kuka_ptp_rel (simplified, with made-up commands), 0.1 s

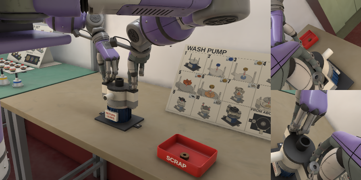R joints 103 43 -108 110 60 -43 43, 469 -62 157, -1 0 -100, 78 63 -1, 17, tips 14 31 124, 24 63 126, 5 62 124, -10 42 56. L joints 93 34 -93 79 119 -65 -70, 469 63 157, 0 0 -100, 26 96 0, 18, tips 15 -30 124, 24 -62 125, 6 -63 125, -10 -43 56. Torso joints 521. Base. Camera -167 -525 416, 77 55 -33, 59 -81 3

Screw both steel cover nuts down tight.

R: PTP_REL {A1 -1.73, A2 -2.38, A3 1.60, A4 1.05, A5 -4.62, A6 -9.48, A7 13.11}
R: GRIP(2.6)
R: SET_ring({ring_x -0.5, ring_y 1.3, ring_z -1.0})
L: PTP_REL {A1 0.03, A2 -4.69, A3 0.05, A4 -6.80, A5 0.46, A6 -8.24, A7 -10.92}
L: GRIP(2.6)
